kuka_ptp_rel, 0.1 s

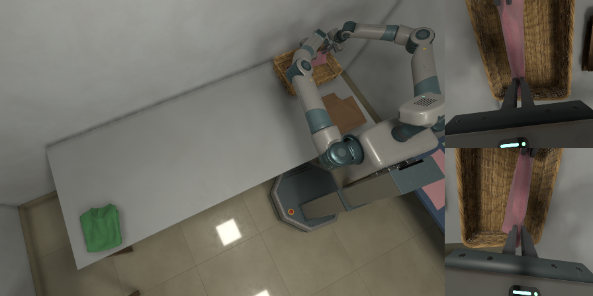R joints 99 29 -117 77 91 -57 -46, 787 -217 175, 28 3 -96, 95 9 28, 12. L joints 94 0 -111 57 95 -70 -28, 767 -34 166, 17 2 -99, -98 -9 -17, 9. Torso joints 774. Base. Camera -63 832 1519, 30 -14 -94, -34 -94 3

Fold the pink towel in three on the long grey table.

R: PTP_REL {A1 0.24, A2 0.19, A3 0.08, A4 0.56, A5 0.46, A6 -0.79, A7 0.01}
R: GRIP(6.2)
L: PTP_REL {A1 0.25, A2 0.17, A3 0.04, A4 0.87, A5 -0.10, A6 -0.07, A7 0.67}
L: GRIP(6.4)
